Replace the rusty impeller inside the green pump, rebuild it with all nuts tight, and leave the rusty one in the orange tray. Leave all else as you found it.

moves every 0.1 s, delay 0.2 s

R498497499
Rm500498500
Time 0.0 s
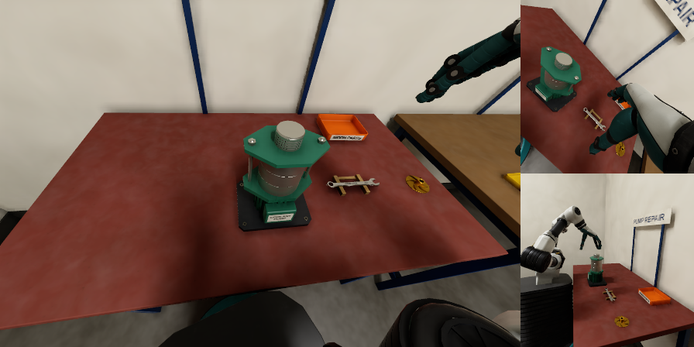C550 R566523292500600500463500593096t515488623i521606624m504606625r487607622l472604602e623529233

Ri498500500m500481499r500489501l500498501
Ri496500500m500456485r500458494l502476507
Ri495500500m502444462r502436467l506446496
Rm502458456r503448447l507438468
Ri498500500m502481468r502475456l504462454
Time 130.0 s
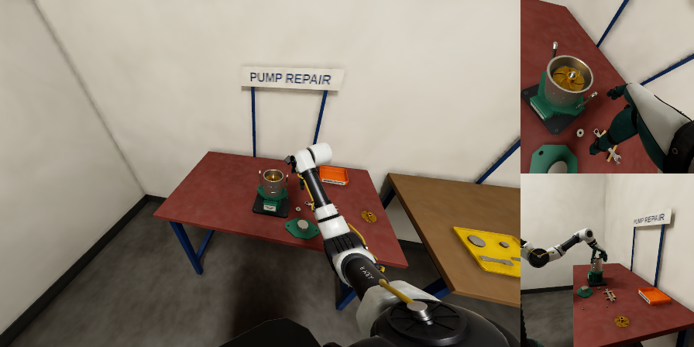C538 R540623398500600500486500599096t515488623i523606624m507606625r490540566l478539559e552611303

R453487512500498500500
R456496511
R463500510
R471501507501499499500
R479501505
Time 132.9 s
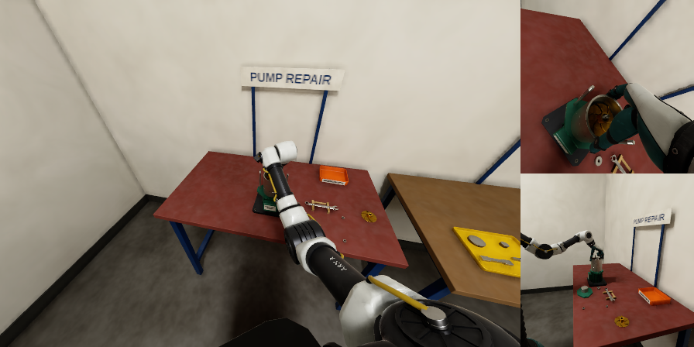C538 R514631406501600500482500598094t515489624i524598625m507599625r490540566l478539559e528608307

Rt502556499i498473501m499475498r500500497l501501497
Rt502554497i498472500m500474497r500500497
Rr500500497l501500498
Rt501552497i498471500m500473497r500500497l500500498
Rr500500497l500500498
hold
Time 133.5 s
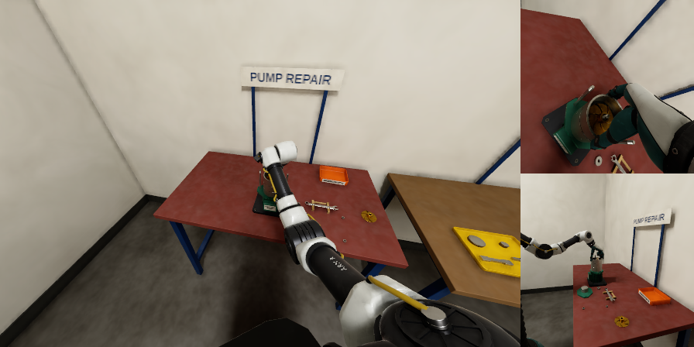C538 R514631406500600500482500598089t515495625i524598625m506599625r490540560l479540554e529608307

Rr500501497l500501498
R500497499
R500495499
R500492499r499501499l500501498
R500489499
R499484499
R499479498t501551497r500501499
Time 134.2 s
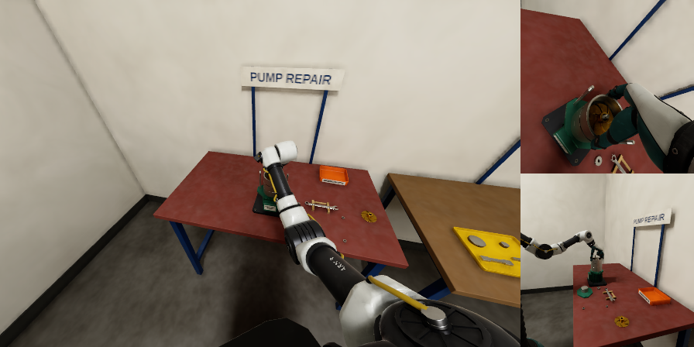C538 R514630406501600500482500598088t515495625i524598625m506599625r490541557l478541551e529607307

R499471498
R498462497
R493455491500498500500
R486454481500497500500
R476464467500494500500
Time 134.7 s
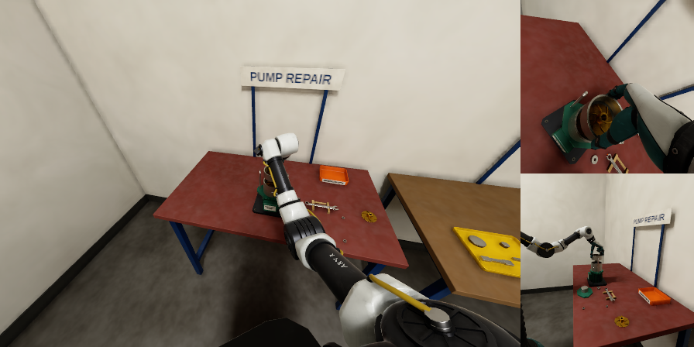C538 R514619405500600500482500598088t514495625i524598625m506599625r490542556l478542551e527604310

R469478459500492500500
R463502460499490500500
R461521470499490500500
R463539482499489500500
R468546492500488500500
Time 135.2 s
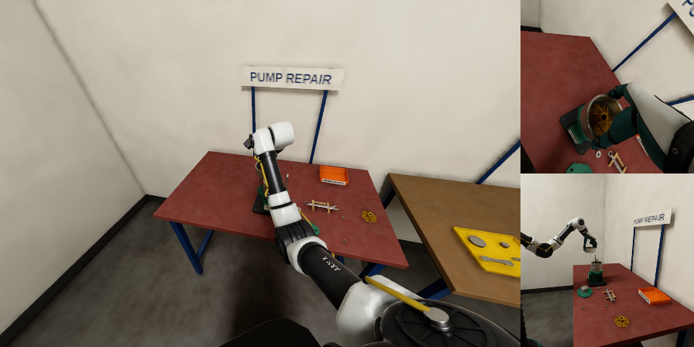C538 R501610391500600500470500596088t514495625i524598625m506599625r490542556l478542551e518610303

R472551498500487500500
R473552499500487500500
R472551499500488501500
R472551499500488501500
R471551499501489501500t503550497r500501500
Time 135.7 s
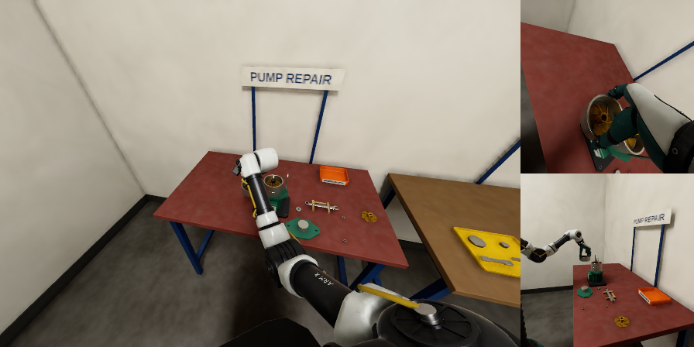C538 R487635388501600499452501588088t514495625i524598625m506599625r490542556l478542551e514616295

R473551499501490500500
R475547499501492500500
R478543499501493500500
R484535499501495500500
R491528499
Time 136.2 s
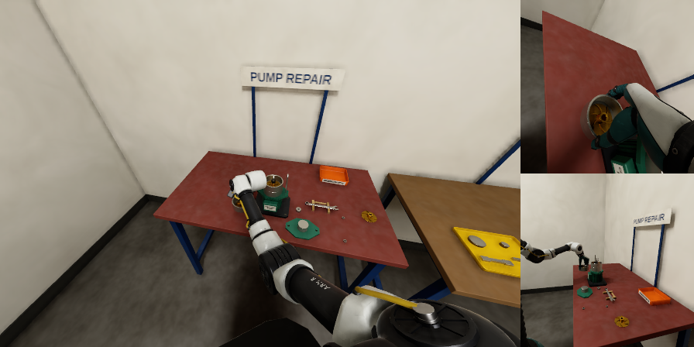C538 R474661388500600499438501578088t514495625i524598625m506599625r490543556l478542551e510615294

R497519499
R499512499
R499504499
hold
hold
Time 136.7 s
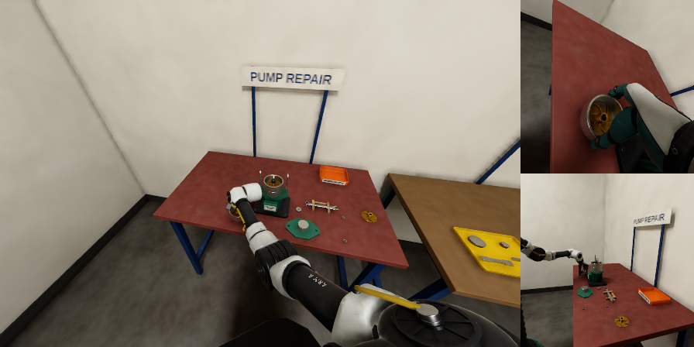C538 R471674388500600500435500576088t514495625i524598625m506599625r490543556l478542551e509613295

R500496499t504549498i497470500
hold
R500498499t501525502i499485501m500486500
Rt499500500i501500500m501500500
Rt499498500i500502500m500502500
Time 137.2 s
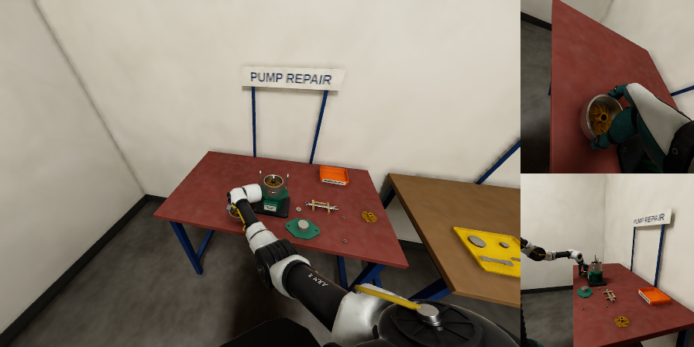C538 R471674389500600500435500576089t515495625i524598625m506599625r490543556l478542551e509613296

Rt499497499i500504500m500504500
Rt500497499i500507499m500507500r500499502l500499501
Rt500497499i500506499r500500504l501498505
Rm500503500r500497505l500499504
Ri499500500r500498506l501498504
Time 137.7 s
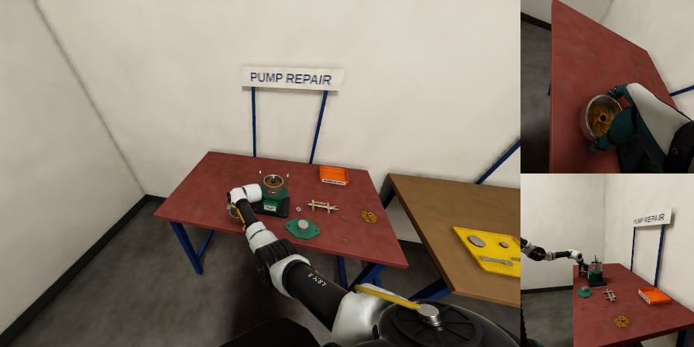C538 R471674389500600500435500576096t515489623i524606624m506606625r490542558l478541552e509613296

Rl500499504
Rr500500504l501499504
Rr500500502
Rr500500502
Rl500500501
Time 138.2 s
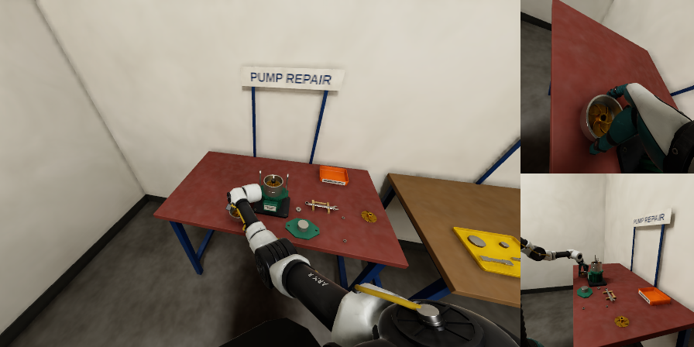C538 R471674389500600500435500576096t514488623i523606624m506607625r490540565l479539559e509613296

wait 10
R500496499
R500483499
R501468501
R506454506500503500500
R513448513500506500500
R519445518500510500500
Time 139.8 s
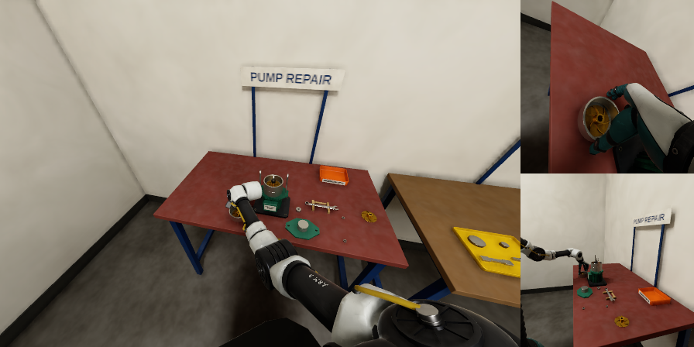C538 R471667389500600500436500576096t515488623i523606624m506607625r490540566l479539559e510613296

R521445521500511500500
R522446521500513500500
R522446522500513500500
R522446520500514500500
R523447520500514500500
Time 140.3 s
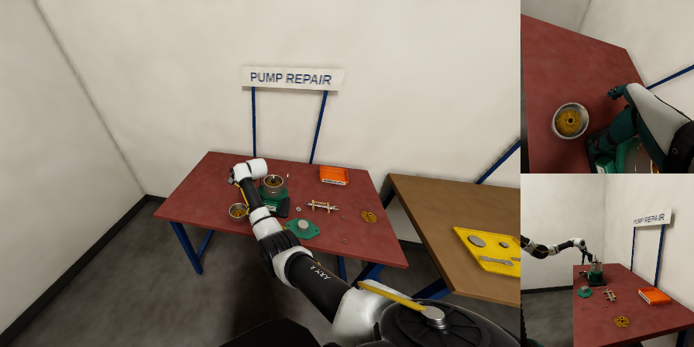C538 R481641399500600500450500587096t515488623i523606624m506607625r490540566l479539559e512607303

R529450518500514500500
R536456514500513499500
R544468507500512499500
R546479500500510500500
R543492495500508500500
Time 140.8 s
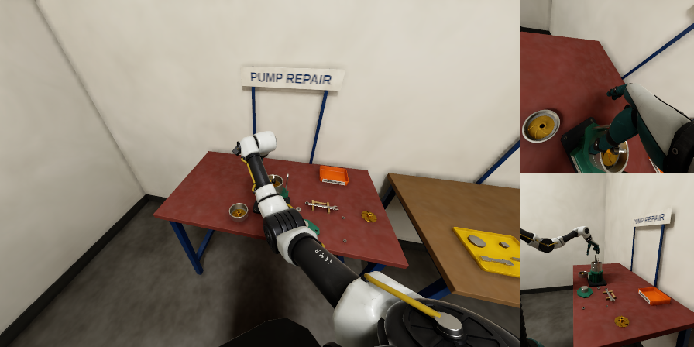C538 R495619408500600500471500596096t515488623i523606624m506607625r490540566l479539559e517598312

R535498493500506500500
R525501493
R517500494500502500500
R509499496
hold
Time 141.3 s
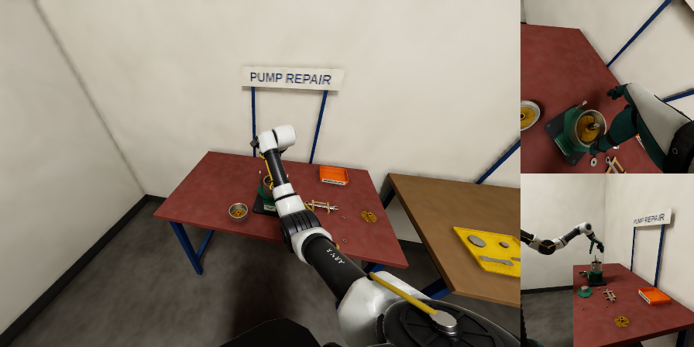C538 R512616406500600500481500598096t515488623i523606624m506607625r490540566l479539559e527602311

hold
hold
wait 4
R500512499
R500527499
R500539499
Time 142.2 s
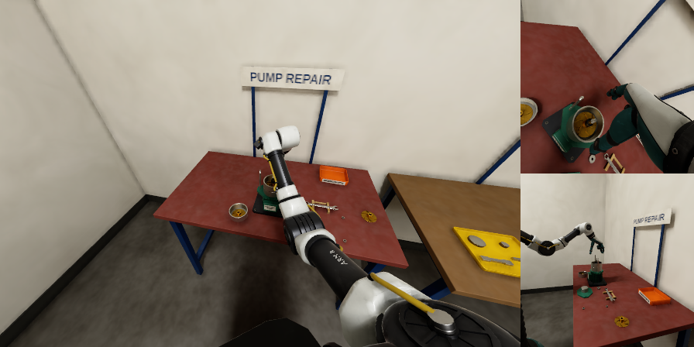C538 R514617406500600500482500598096t515488623i523606624m506607625r490540566l479539559e528603311

R499538499
R499535499
R499528498
R499520498
R499513498
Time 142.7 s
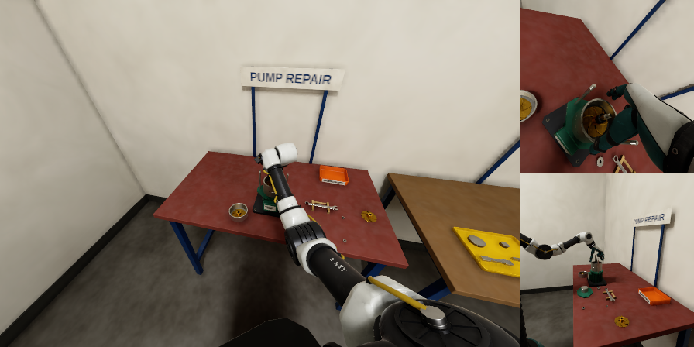C538 R514636406500600500482500598096t515488623i523606624m506607625r490540566l479539559e529609306

R500506499
hold
hold
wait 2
Rt500505501i500497501m500497500
Rt500510502i500491502m500495500
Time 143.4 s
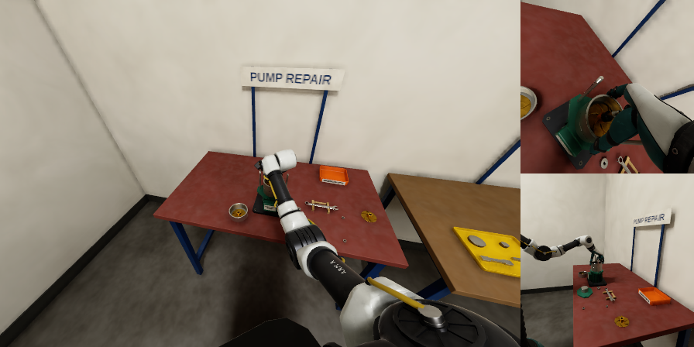C538 R514640406500600500482500598096t515488623i523606624m506607625r490540566l479539559e529610305

Rt500508501i500492501
Rt500503501i500494500m500495500
Ri500501500m500495500
Rm500495500
Rm501500500
Rt500517503i500490501m500494500r500500499l500500499
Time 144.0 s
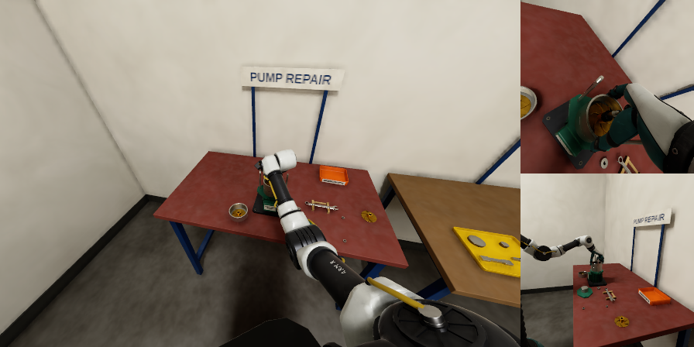C538 R514640406500600500482500598095t515490623i524600625m506599625r490540566l479539559e529610305

Rt501537503i499480502m500484500r500500497l501501498
Rt502555497i499473501m500474498l501500497
Rt502555496i498473501m500474498r500500497l501501497
Rr500500497
Rm500473497r500500497l500500498
Ri498472500r500500497l500500498
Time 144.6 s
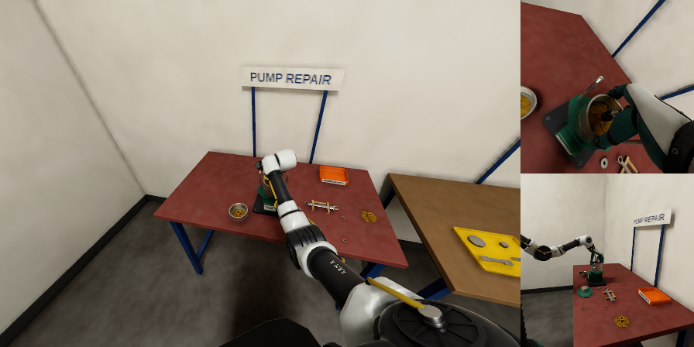C538 R514640406500600500482500598088t515495625i524598625m506599625r490540562l479540556e529610305

R499498499r500500497l500500498
hold
Ri498472501r500501498l500501498
R499496499
R499494499
R499491499t502552496r499501498l500501499
R499487499
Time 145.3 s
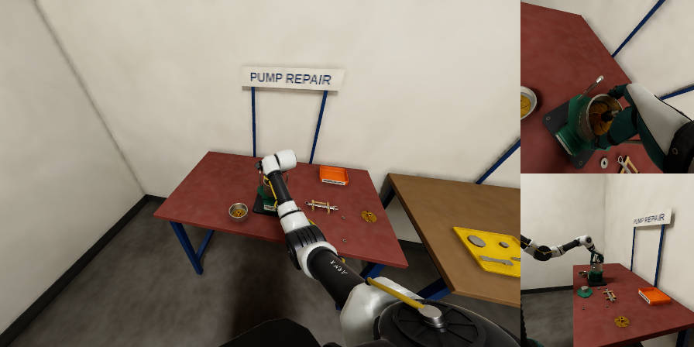C538 R514640406500600500482500598088t515495625i524598625m506599625r490541558l478541552e529610305

R499482499
R499478499
R499468499
R500459498
R500448498
